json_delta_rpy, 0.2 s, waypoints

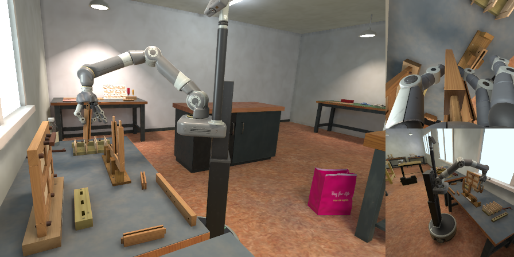R 705 142 284, 3 5 -100, -57 -82 -6, 17, tips 0 -20 175, 30 95 176, 0 20 177, -30 98 175. Base. Camera -32 1397 567, 8 -97 -22, -99 -9 5

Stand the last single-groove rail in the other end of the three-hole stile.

{"arm": {"position": {"x": -69.4, "y": -100.5, "z": -12.9}, "rotation": {"roll": -2.5, "pitch": 4.4, "yaw": -18.5}, "grip": 0.01, "thumb": {"thumb_x": 0.0, "thumb_y": 19.4, "thumb_z": -7.7}, "index": {"index_x": 0.0, "index_y": -0.1, "index_z": 0.1}, "middle": {"middle_x": 0.0, "middle_y": -30.7, "middle_z": -13.8}, "ring": {"ring_x": 0.0, "ring_y": 0.5, "ring_z": -0.2}}}
